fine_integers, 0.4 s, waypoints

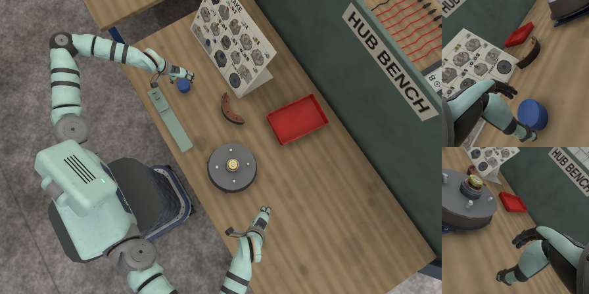R 487 -341 152, 0 0 -100, 94 35 0, 57, tips 13 4 104, 20 73 105, 6 74 106. L 520 312 68, 0 -1 -100, -91 42 0, 72, tips 13 3 104, 20 -82 105, 5 -82 105. Base. Camera 402 -223 1235, 10 16 -98, 86 -51 0
48709,-34090,15173,-17960,-25748,-35,5652,1309,442,10441,1960,7327,10523,562,7380,10560,52016,31193,6777,16928,-26392,55,7211,1259,302,10441,2007,-8170,10533,536,-8167,10515,0,0,0

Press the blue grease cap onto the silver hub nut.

48677,-34145,15180,-17956,-25743,-68,5655,1316,362,10442,1959,7346,10523,566,7436,10551,52054,31088,6350,16987,-26399,-53,7226,1267,292,10445,2001,-8207,10521,533,-8187,10515,-10,-7,-1
